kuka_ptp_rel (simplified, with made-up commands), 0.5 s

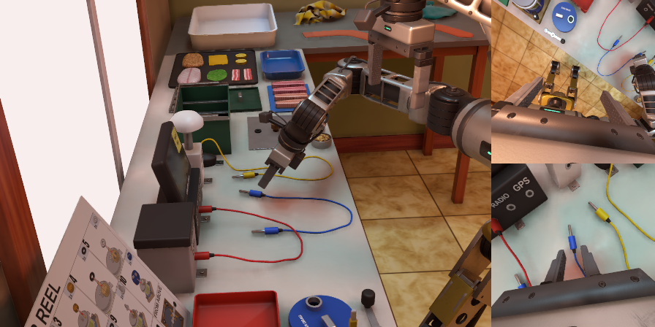R joints 92 80 -90 123 -119 90 -93, 422 -403 56, 36 -35 -87, -70 -72 0, 30. L joints 154 -7 -114 50 158 -111 56, 338 -47 398, 0 0 -100, 0 -100 0, 110. Torso joints 323. Base. Camera 909 698 769, -32 -81 -49, -92 39 -4

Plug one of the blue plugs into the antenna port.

R: PTP_REL {A1 -3.71, A2 -0.85, A3 -1.96, A4 -3.75, A5 -3.47, A6 -4.83, A7 0.68}
